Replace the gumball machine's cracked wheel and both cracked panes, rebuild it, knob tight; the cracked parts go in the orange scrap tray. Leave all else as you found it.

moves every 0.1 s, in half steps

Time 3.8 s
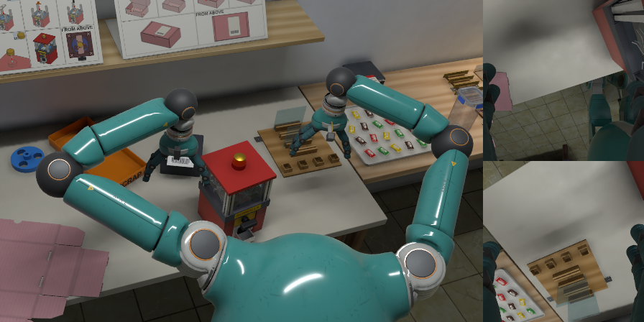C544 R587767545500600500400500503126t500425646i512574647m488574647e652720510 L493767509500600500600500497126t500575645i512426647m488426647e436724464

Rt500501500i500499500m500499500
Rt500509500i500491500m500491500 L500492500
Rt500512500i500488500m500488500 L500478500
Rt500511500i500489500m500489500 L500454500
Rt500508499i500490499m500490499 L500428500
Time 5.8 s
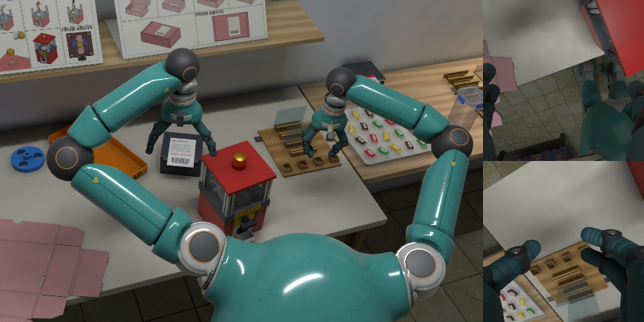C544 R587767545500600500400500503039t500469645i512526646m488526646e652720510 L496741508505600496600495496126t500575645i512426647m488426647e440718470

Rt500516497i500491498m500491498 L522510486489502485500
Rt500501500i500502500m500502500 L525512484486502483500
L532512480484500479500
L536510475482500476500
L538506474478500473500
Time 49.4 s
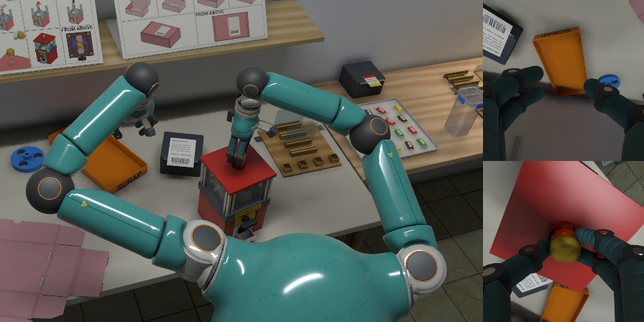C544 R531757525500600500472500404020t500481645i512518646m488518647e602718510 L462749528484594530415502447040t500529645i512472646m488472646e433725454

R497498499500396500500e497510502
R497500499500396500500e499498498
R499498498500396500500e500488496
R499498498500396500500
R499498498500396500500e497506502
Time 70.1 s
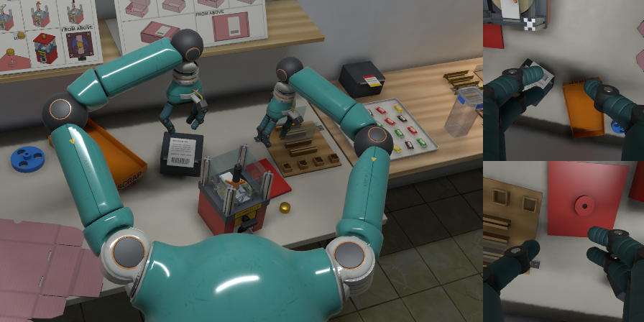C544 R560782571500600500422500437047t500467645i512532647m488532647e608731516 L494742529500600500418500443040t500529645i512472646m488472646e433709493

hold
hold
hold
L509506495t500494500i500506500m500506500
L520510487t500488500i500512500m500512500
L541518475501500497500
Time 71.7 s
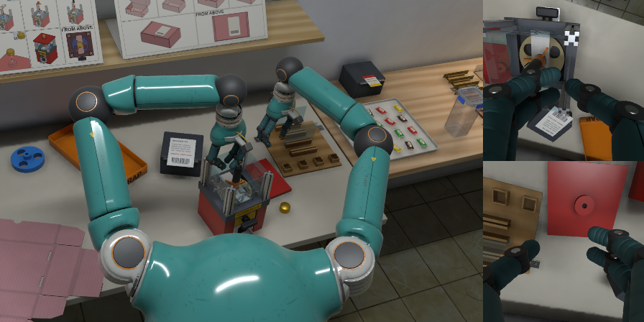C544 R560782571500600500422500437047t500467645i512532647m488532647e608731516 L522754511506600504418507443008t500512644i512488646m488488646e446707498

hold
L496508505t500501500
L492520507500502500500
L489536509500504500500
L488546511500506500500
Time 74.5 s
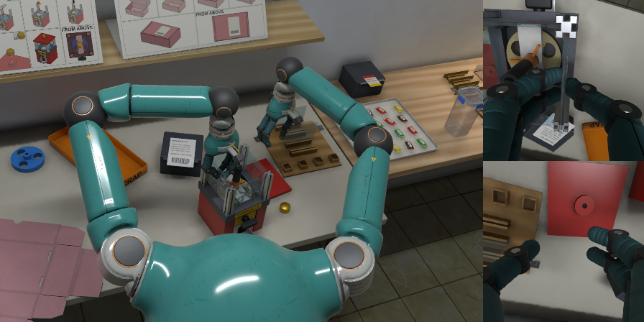C544 R560782571500600500422500437047t500467645i512532647m488532647e608731516 L520763514506600504416507446000t500508645i512493646m488493647e442713500

L500434500
L502432499e510466485
L502432499
L500432500
L487440505503494501500
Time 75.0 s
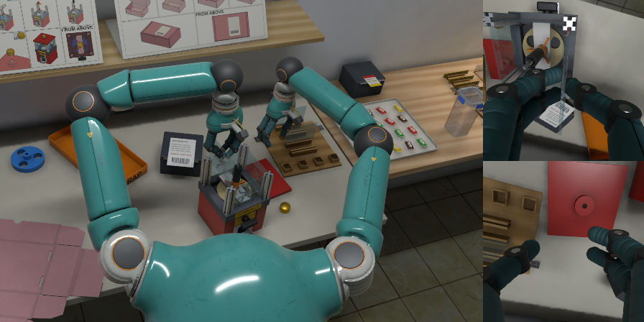C544 R560782571500600500422500437047t500467645i512532647m488532647e608731516 L520745514506600504416507446000t500508645i512493646m488493647e445705497

L467456514507484501500
L446474523511476499500
L432490531512470498500
L426504536513466499500
L427514538514466501500e447510470
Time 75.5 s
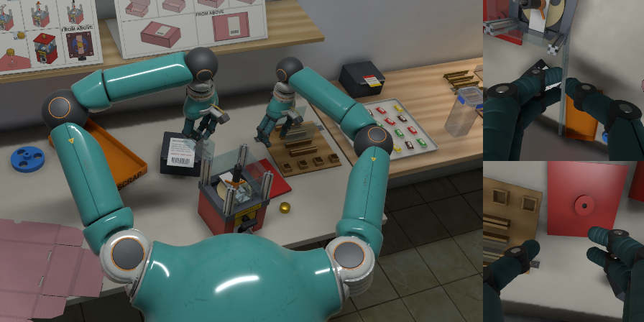C544 R560782571500600500422500437047t500467645i512532647m488532647e608731516 L505740521505599515431514429000t500508645i512493646m488493647e434705491

L428520540516466500500e448512469
L431522541515466498500e453516473
L433526540513466499500e458518478
L434532541513466499500e461520478
L437534542516466500500
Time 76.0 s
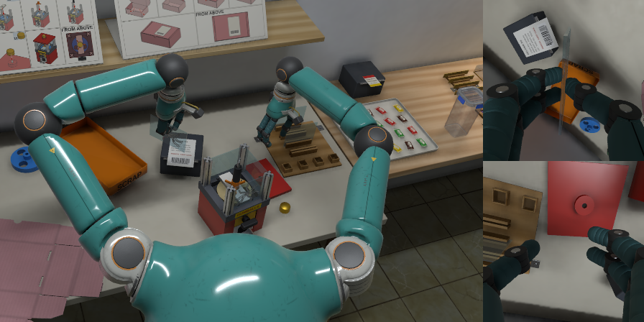C544 R560782571500600500422500437047t500467645i512532647m488532647e608731516 L484748534497595530460526412000t500508645i512493646m488493647e422709483

L437536542516466500500
L438536541515466498500
L441538542515466498500
L441540542513466499500
L441540542513466499500
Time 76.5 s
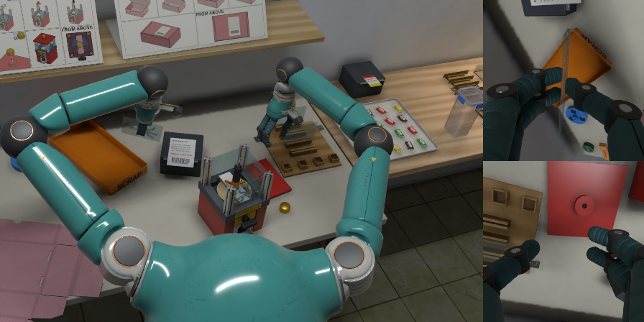C544 R560782571500600500422500437047t500467645i512532647m488532647e608731516 L469758545488591540487538408000t500508645i512493646m488493647e414716480

L441540542516466500500
L444542543516466500500
L444544543516466500500e493514499
L444544543515466498500
L444544543515466498500
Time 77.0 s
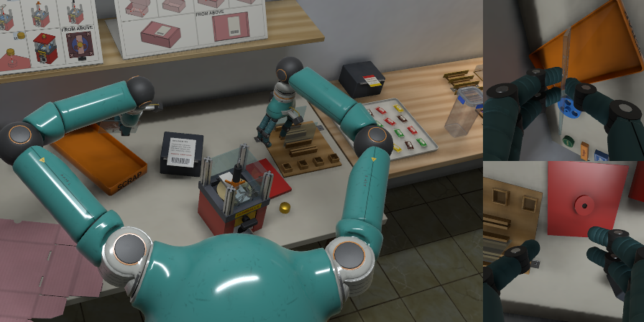C544 R560782571500600500422500437047t500467645i512532647m488532647e608731516 L451770558473584546520552417000t500508645i512493646m488493647e412721480

L444546543516466500500
L446546544516468500500
L448548543515468498500
L446548544515466498500
L446546544514466501500
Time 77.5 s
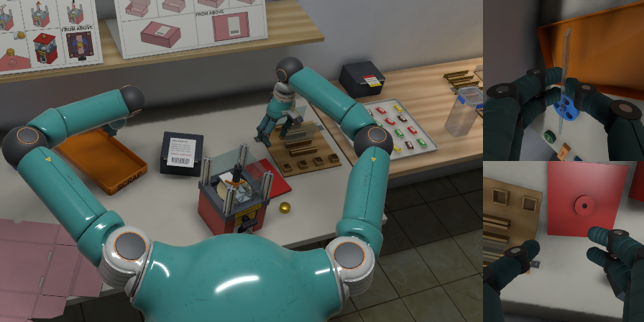C544 R560782571500600500422500437047t500467645i512532647m488532647e608731516 L436783570459578546544562435000t500508645i512493646m488493647e412728484

L448548543514466501500e516518525
L453552540515468498500
L459556534511478499500
L466562526504490500500
L476558518
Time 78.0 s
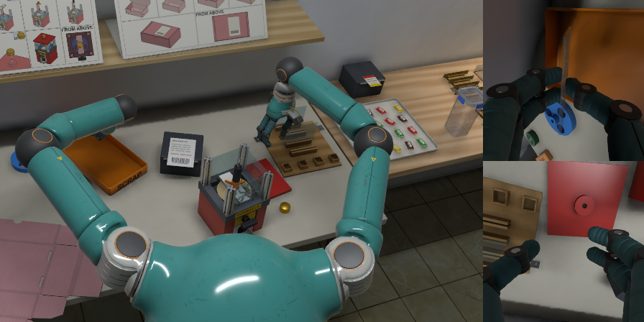C544 R560782571500600500422500437047t500467645i512532647m488532647e608731516 L425797579450575544556567451000t500508645i512493646m488493647e416735491

L486546512
L492534507
L497524504
L500518500
hold
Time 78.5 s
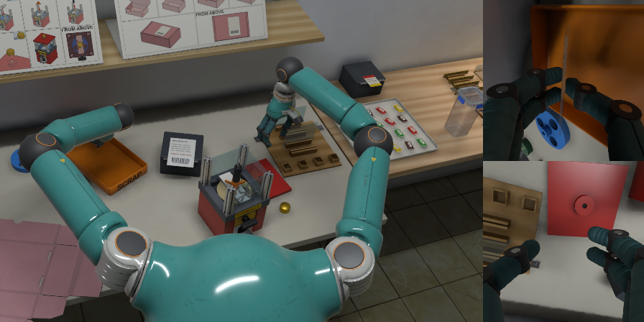C544 R560782571500600500422500437047t500467645i512532647m488532647e608731516 L423807581450575544556567451000t500508645i512493646m488493647e417740493

hold
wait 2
L500502500t500489495i500508497m500509496
Lt500496498i500503499m500503499
Lt500501500i500499500m500499500
Lt500502500i500498500m500498500
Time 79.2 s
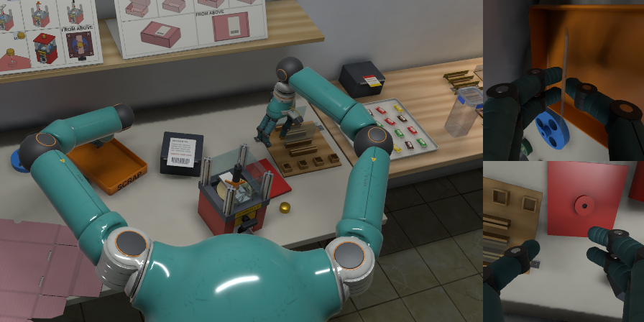C544 R560782571500600500422500437047t500467645i512532647m488532647e608731516 L423807581450574544556567451000t500509645i512492647m488492647e417740493

Lt500503500i500497500m500497500
Lt500504500i500496500m500496500
Lt500511500i500489500m500489500
L500504500499500498500
L503510496494500494500
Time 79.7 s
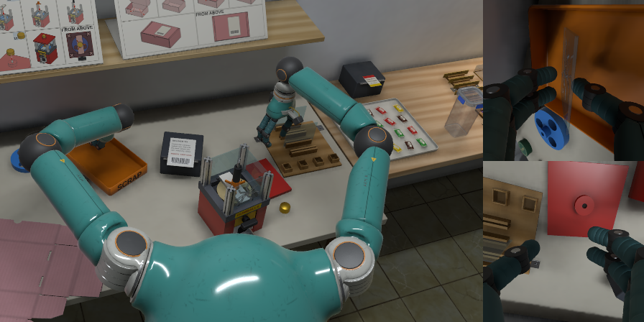C544 R560782571500600500422500437047t500467645i512532647m488532647e608731516 L423807581450575544556566451018t500519646i512484647m488484647e417740493

L503518494492500490500
L504526491489500488500
L505530488486500483500
L513526486485500481500e500500500
L517518481482500480500
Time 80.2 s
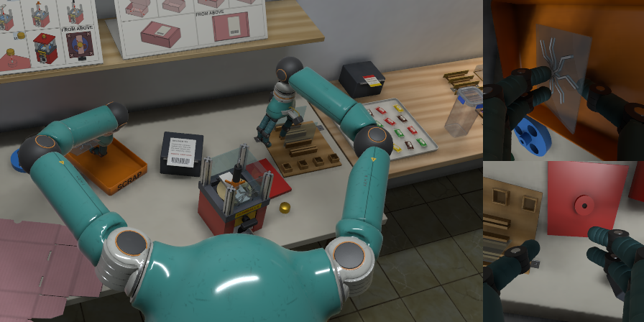C544 R560782571500600500422500437047t500467645i512532647m488532647e608731516 L424813578459584536563554445024t500522646i512480647m488480647e417741493

L525506475478500478500
L530490472480500477500
L533466473485500481500
L535444472488500486500
L542430468490502490500
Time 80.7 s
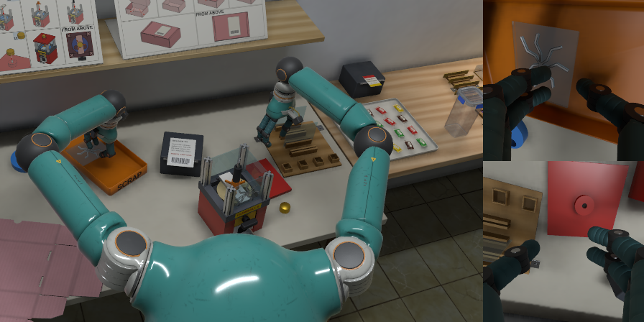C544 R560782571500600500422500437047t500467645i512532647m488532647e608731516 L433808570477595520572531437024t500522646i512480647m488480647e416738491

L553426464492502490500
L565432461493504492500e502464492
L572438457495506496500e508464498
L577442457496506497500e513468502
L578446459496506497500
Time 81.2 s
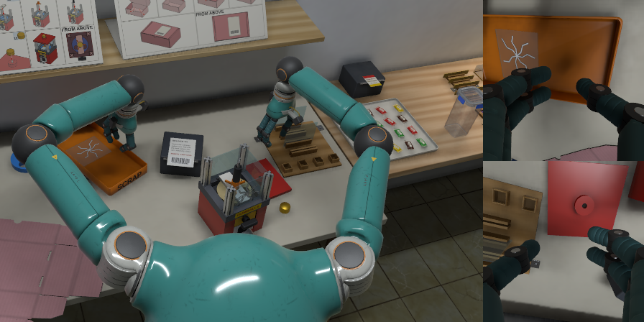C544 R560782571500600500422500437047t500467645i512532647m488532647e608731516 L449791560483597517570524433024t500521646i512480647m488480647e416729489

L578446459494506497500
L578444459495506496500
L578446459496506497500
L581446460496506497500
L581448460495506496500e536466515
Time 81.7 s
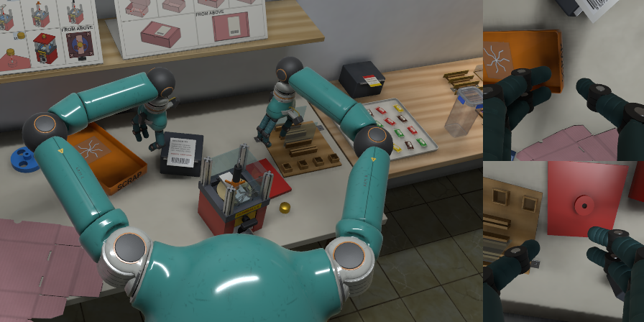C544 R560782571500600500422500437047t500467645i512532647m488532647e608731516 L473775547486598514567520428024t500521646i512480647m488480647e422722492

L582450459495506496500e538466515
L582450459496506497500
L585454460496506497500
L585458460495506496500
L587460459495506496500
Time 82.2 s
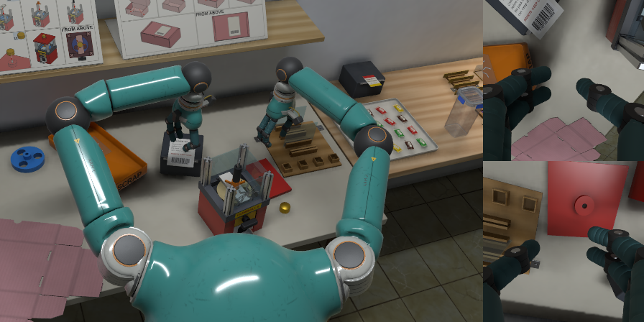C544 R560782571500600500422500437047t500467645i512532647m488532647e608731516 L494763537490599512563516424024t500521646i512480647m488480647e435714497

L587464459496506497500e561470514
L591468458496506497500e564470512
L593474457498506497500e567476513
L593480457498506497500e571480513
L593488457495508496500e572484510
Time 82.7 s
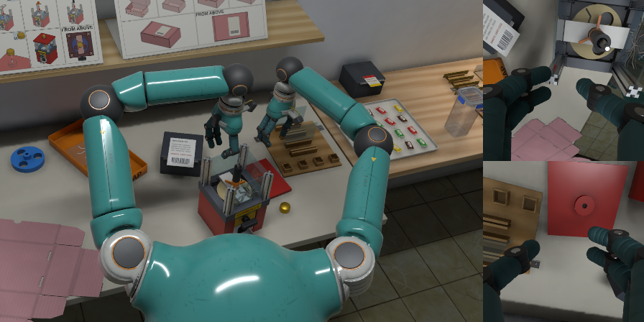C544 R560782571500600500422500437047t500467645i512532647m488532647e608731516 L519754525493599509559512420024t500521646i512480647m488480647e453707501

L593496457495506496500
L588504460496506497500
L571506467498506497500
L549506477
L527504487499502498500
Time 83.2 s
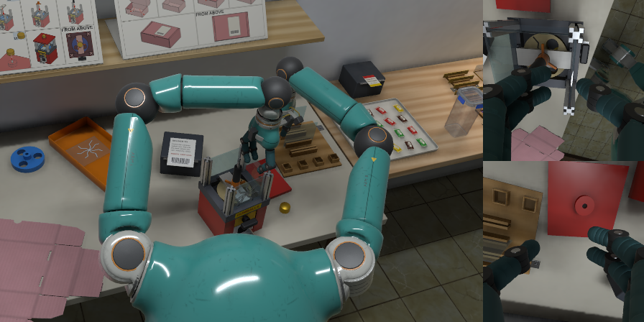C544 R560782571500600500422500437047t500467645i512532647m488532647e608731516 L542754514496600506554508416024t500521646i512480647m488480647e470705503

L511502496
hold
hold
L495508498
L490520494
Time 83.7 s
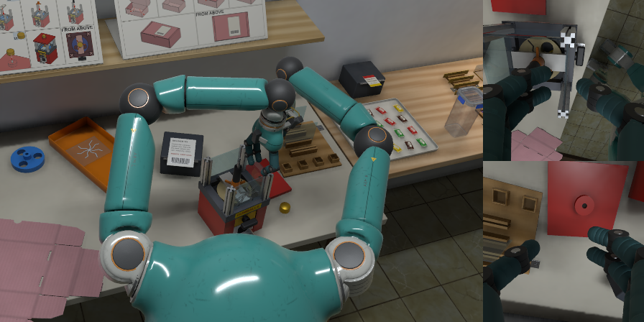C544 R560782571500600500422500437047t500467645i512532647m488532647e608731516 L543755513496600506554507416024t500521646i512480647m488480647e471706503

L485534490
L483546489
L487548493e483514507
L494542497
L497534499
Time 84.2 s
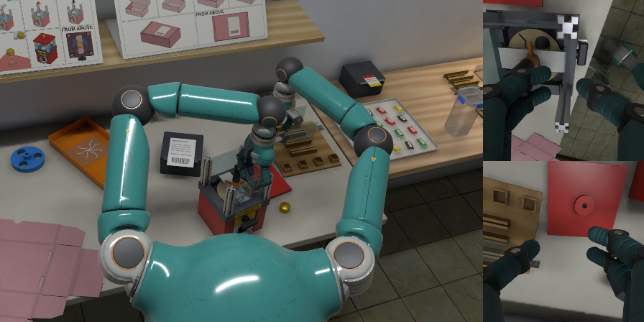C544 R560782571500600500422500437047t500467645i512532647m488532647e608731516 L540766511496600506554507416024t500521646i512480647m488480647e467710505

L500526500
L500514500
hold
hold
Lt500496500i500504500m500505500
Lt500495500i500505500
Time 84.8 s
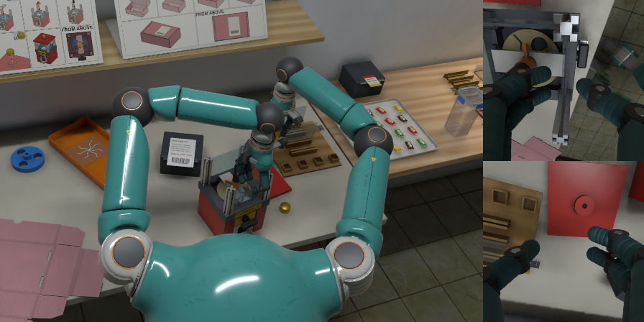C544 R560782571500600500422500437047t500467645i512532647m488532647e608731516 L540769511496600506554507416024t500521646i512480647m488480647e467711506

Lt500495500i500505500m500506500
Lt500495500i500505500m500506500
Lt500495500i500505500m500506500
Lt500495500i500505500m500506500
Lt500495500i500505500m500506500
